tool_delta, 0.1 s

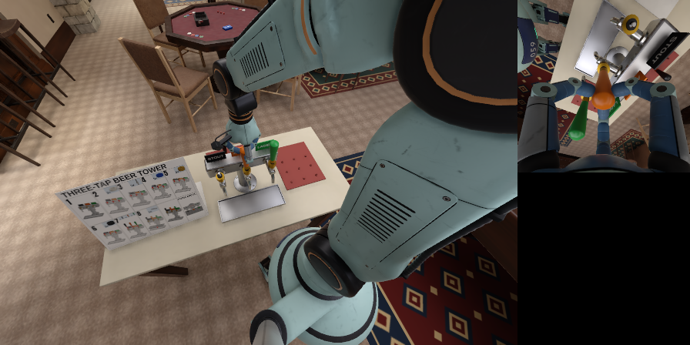R -44 445 348, 0 100 0, -30 0 95, 26, tips 0 -22 132, 19 10 132, -17 10 132. Base. Camera 788, 0 85 53, 100 0 0

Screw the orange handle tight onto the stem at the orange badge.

R500500500500500555485t500503499i493497496m506496497 B500500500
